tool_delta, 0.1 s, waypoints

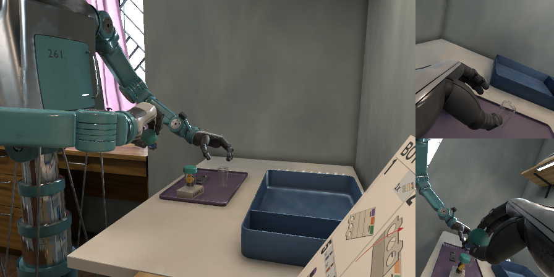R -139 122 752, 8 63 77, 46 -71 53, 28, tips 17 24 124, 24 68 125, 6 66 125. L 36 239 1049, 19 47 -86, -98 0 -21, 53, tips 15 -13 124, 21 -80 125, 4 -80 126. Base. Camera 326, 0 17 99, 100 0 0

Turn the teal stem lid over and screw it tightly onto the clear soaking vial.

R500496496517497491485t503533487i498483495m500484494 L490506533500500500501t500500500i500500500m500500500 B500500500
